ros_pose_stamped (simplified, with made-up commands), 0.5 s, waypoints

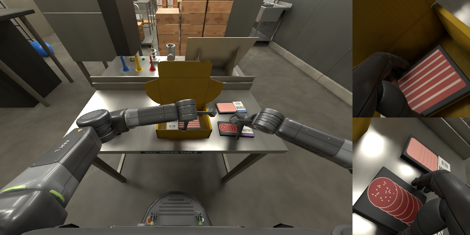R 454 -311 13, 1 0 -100, 100 -6 1, 96, tips 15 -12 123, 21 106 124, 4 106 125, -13 107 122, -28 104 102. L 477 -42 37, 0 5 -100, -100 0 0, 91, tips 16 7 124, 21 -99 125, 4 -99 125, -13 -99 122, -28 -95 107. Base. Head 0 47. Camera 95 -2 528, 65 0 -76, 0 -100 0
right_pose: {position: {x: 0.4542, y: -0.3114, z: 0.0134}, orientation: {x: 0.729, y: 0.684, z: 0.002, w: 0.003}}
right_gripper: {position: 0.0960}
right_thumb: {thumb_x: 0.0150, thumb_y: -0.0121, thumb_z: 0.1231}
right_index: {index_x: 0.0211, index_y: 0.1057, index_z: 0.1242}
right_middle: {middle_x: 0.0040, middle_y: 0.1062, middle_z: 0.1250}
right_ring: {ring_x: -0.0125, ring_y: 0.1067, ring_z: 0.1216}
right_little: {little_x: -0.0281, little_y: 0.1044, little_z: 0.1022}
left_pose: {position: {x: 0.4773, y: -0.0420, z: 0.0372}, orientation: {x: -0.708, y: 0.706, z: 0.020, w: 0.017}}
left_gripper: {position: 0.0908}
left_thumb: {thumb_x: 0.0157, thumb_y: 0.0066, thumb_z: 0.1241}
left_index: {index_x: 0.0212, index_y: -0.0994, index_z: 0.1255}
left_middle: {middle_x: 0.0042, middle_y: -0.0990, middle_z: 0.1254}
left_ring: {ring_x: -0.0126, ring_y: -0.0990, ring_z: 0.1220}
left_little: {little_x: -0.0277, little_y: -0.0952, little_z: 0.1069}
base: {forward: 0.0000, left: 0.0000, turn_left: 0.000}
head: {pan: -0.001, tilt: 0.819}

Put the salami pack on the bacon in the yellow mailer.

right_pose: {position: {x: 0.4538, y: -0.3113, z: 0.0118}, orientation: {x: 0.729, y: 0.685, z: -0.001, w: 0.000}}
right_gripper: {position: 0.0775}
right_thumb: {thumb_x: 0.0152, thumb_y: -0.0068, thumb_z: 0.1248}
right_index: {index_x: 0.0210, index_y: 0.0959, index_z: 0.1253}
right_middle: {middle_x: 0.0040, middle_y: 0.0974, middle_z: 0.1254}
right_ring: {ring_x: -0.0125, ring_y: 0.0970, ring_z: 0.1217}
right_little: {little_x: -0.0282, little_y: 0.0989, little_z: 0.1057}
left_pose: {position: {x: 0.4774, y: -0.0419, z: 0.0372}, orientation: {x: -0.708, y: 0.706, z: 0.020, w: 0.017}}
left_gripper: {position: 0.0955}
left_thumb: {thumb_x: 0.0158, thumb_y: 0.0094, thumb_z: 0.1238}
left_index: {index_x: 0.0212, index_y: -0.1026, index_z: 0.1255}
left_middle: {middle_x: 0.0042, middle_y: -0.1015, middle_z: 0.1253}
left_ring: {ring_x: -0.0126, ring_y: -0.1013, ring_z: 0.1220}
left_little: {little_x: -0.0277, little_y: -0.0972, little_z: 0.1059}
base: {forward: 0.0000, left: 0.0000, turn_left: 0.001}
head: {pan: 0.001, tilt: 0.817}
